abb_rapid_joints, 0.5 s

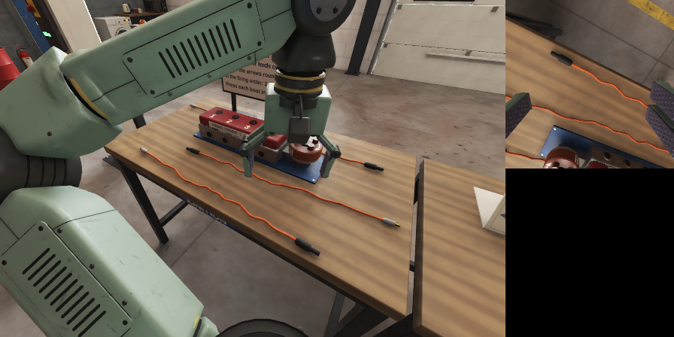R joints -68 117 49 117 45 108 113, 522 -20 256, 0 0 -100, 0 100 0, 120. Torso joints 563. Base. Camera 240 9 502, 76 8 -65, 11 -99 0
MoveAbsJ [-67.8,116.9,49.3,116.9,45.4,108.4,113.2], vmax, fine, tool0;
g_MoveTo 119.9;
Set_torso [563.4];
Set_base [0.0,0.0,0.0];

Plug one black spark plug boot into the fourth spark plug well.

MoveAbsJ [-67.8,116.9,49.3,116.9,45.4,108.3,113.2], vmax, fine, tool0;
Set_base [81.3,66.1,-16.2];
